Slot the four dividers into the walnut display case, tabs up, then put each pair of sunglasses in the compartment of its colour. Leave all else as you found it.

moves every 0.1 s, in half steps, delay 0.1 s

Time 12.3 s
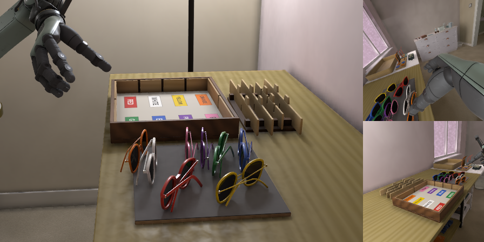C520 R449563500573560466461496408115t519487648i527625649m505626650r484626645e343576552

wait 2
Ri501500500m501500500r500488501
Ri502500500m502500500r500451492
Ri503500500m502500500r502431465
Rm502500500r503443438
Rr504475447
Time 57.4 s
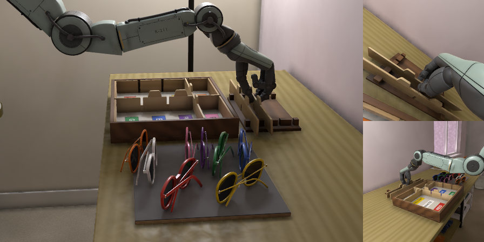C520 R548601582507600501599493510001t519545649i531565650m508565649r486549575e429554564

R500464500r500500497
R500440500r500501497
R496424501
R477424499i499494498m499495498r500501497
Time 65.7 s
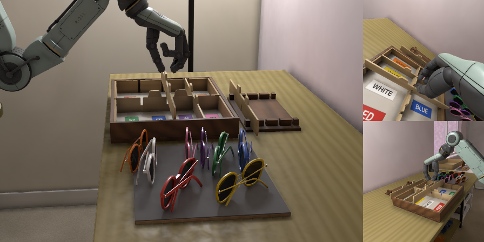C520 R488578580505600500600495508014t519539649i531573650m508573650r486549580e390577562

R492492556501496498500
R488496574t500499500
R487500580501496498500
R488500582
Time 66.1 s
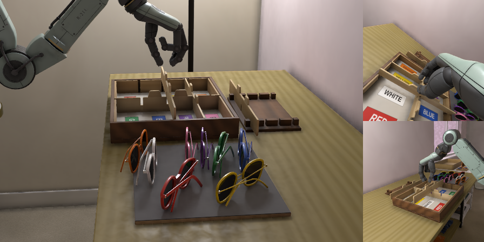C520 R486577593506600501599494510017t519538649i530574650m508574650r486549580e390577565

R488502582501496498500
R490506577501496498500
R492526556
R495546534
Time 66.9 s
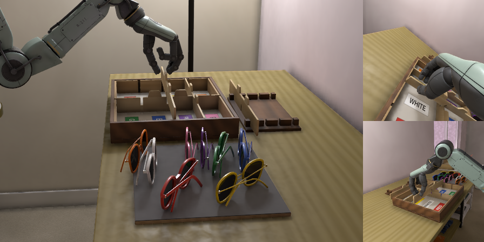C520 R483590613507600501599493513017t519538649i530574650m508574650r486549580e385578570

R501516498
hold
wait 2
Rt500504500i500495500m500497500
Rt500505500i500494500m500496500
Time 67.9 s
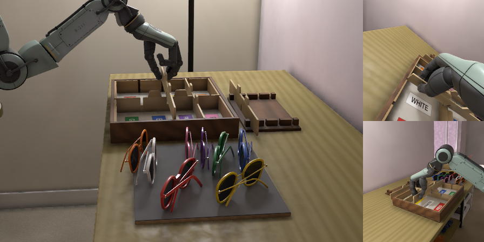C520 R483593613507600501599492514004t519544649i531566650m508568650r486549580e382578569

Rt500499499i500501499m500495500
Ri500501499m500495500
Rt501510498i499494499m500499499r500500499
Rt502518495i498490498m500496497r500500496
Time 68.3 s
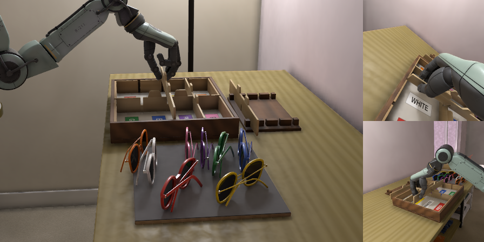C520 R483593613508600501599492514003t519542648i531566650m508564651r486549580e382578569

Rt502523492i498488496m499493495
Rr500500496
Ri497488495r500500497
Rm500492496r500500497
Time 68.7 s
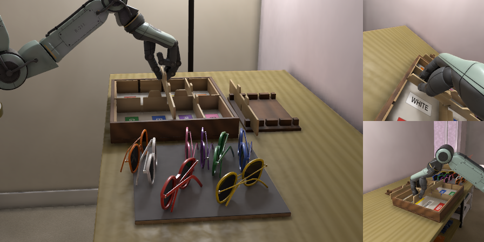C520 R483593613507600501599492514000t520545648i532564651m507564649r486549575e382579569

Rt502521493r500501497
hold
Rr500501497
hold
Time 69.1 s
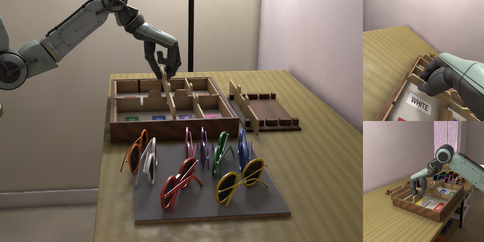C520 R483593613507600501599492514000t519545649i531564651m508564649r486550572e382579569

R500496500r500501497
hold
R503498499
R503502499
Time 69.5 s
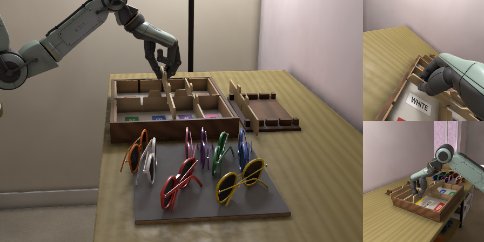C520 R483593613508600501599492514000t519545649i531564651m508565649r486551568e382578569

R502504501
R500508500
R500508500
R500506500
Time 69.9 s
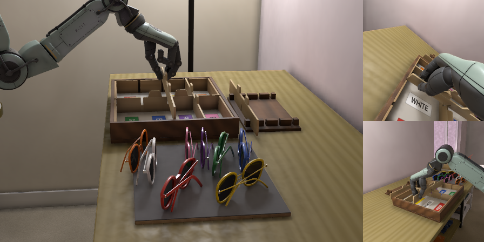C520 R483594613507600501599492514000t520546649i531564651m508565649r486551568e382578569

hold
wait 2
Rt501510497i499493498m500496498
Rt500499500i500499500m500499500
Ri500501500m500501500
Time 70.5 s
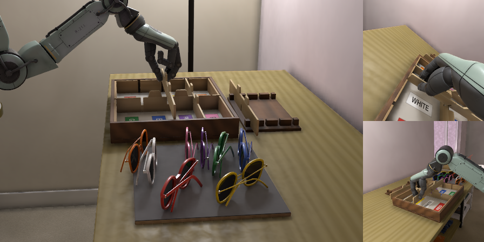C520 R483594613507600501599492514001t520544649i531565651m509565650r486551568e382579569

hold
Rt500500499i499501500m500501500
Ri499501500m500501500
Rt500496500i500505500m500505500r500500501
Rt500494500i500508500m500506500r500498505
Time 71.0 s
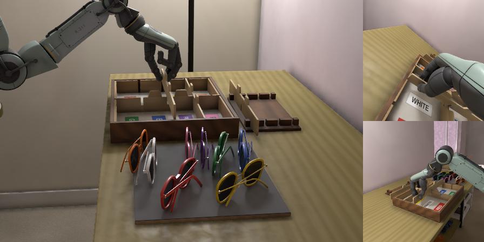C520 R483595613507600501599492514004t520543648i531566651m508567650r486551568e382579569

Rt500496500i500505499r500499506
Rt500499500r500499507
R500490500t500502500r500499506
R500474500r500499505
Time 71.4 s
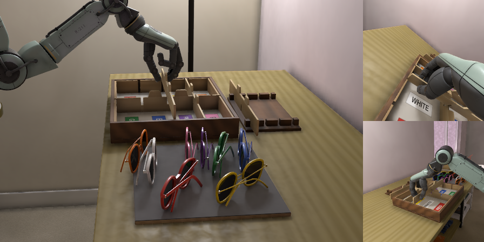C520 R483594613507600501599493514015t520538649i530572650m508572650r486549576e382578569

R501454498t500501500
R501434498
R501438479497494501500
R502464448496486501500
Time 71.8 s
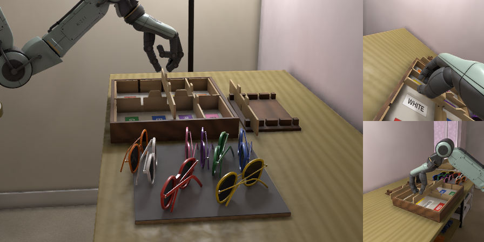C520 R483585613508600501599492514013t520540649i530572650m508572650r486548579e386577571

R503486425494480498500
R504496417494478498500
R504500417494478498500
R503502419494478498500
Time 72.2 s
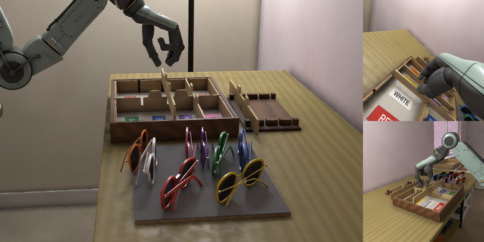C520 R484580598509600498596492527013t520540649i530572650m508572650r486549579e387578566

R503502419492478498500
R503504419492478499500
R502516435494482500500
R501536465
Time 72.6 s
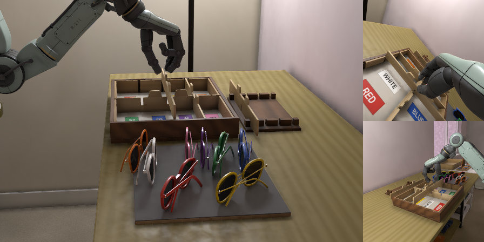C520 R485580580511599495589493544013t520540649i530572650m508572650r486549579e386578559

R500548487498498499500
R499544497
R500536500
R500542500
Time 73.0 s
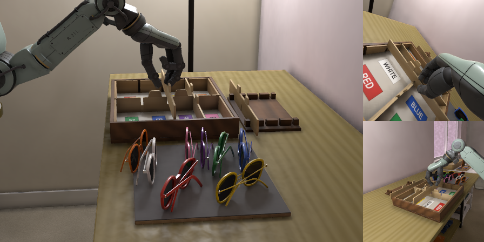C520 R485589575512599494587492548013t520540649i530572650m508572650r486549579e381579558

R500542500
R498538499
R498530499
hold
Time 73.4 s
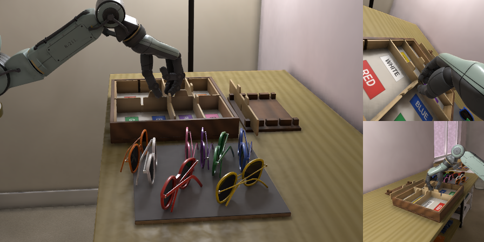C520 R485596575512599495587492548013t520540649i530572650m508572650r486549579e378580557

Ri501501501
Ri501501501
hold
R498516499i501502501
